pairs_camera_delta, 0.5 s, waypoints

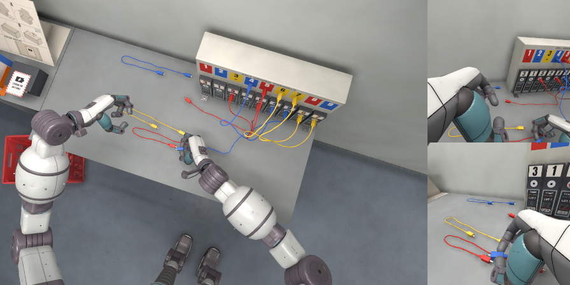R -133 24 1244, -59 6 81, 12 -98 16, 1, tips 24 41 133, 27 69 136, 9 55 84. L -295 -80 1046, 57 32 75, -24 95 -22, 14, tips 24 -34 133, 26 -82 136, 9 -54 93. Base. Camera 1286, -1 -15 -99

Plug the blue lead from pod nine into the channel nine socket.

R: position x=+70 y=+13 z=-78 rotation rx=-5.9 ry=+0.8 rz=+16.9 grip=-1 thumb thumb_x=+2 thumb_y=+13 thumb_z=-6 index index_x=+2 index_y=-13 index_z=-8 middle middle_x=+0 middle_y=+1 middle_z=-5 | L: position x=+0 y=+1 z=+0 rotation rx=+0.0 ry=-0.1 rz=-0.4 thumb thumb_x=+0 thumb_y=+1 thumb_z=+0 index index_x=+0 index_y=+0 index_z=+0 middle middle_x=+0 middle_y=+0 middle_z=-2 | base forward=+0 left=+0 turn_left=+0.0
